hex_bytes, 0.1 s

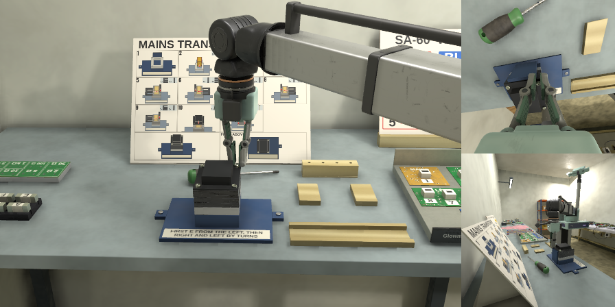R 6 401 868, 0 100 0, 98 0 -20, 8. Base. Camera 505, -1 41 91, 100 2 0

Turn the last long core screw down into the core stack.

7FA8248008007FEAD5FFF800800800
